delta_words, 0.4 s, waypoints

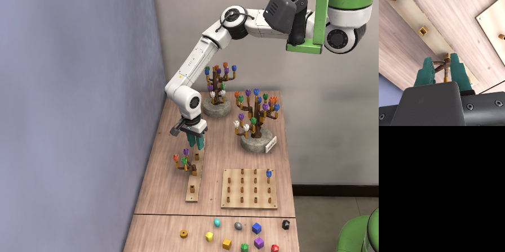R -70 1011 1224, 5 100 8, 82 0 -58, 28. Base. Camera 1149, -6 60 80, 100 10 0

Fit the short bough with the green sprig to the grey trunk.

R left 1 down 23 near 13 tipnear 1 cw 26 tipleft 1 B500500500
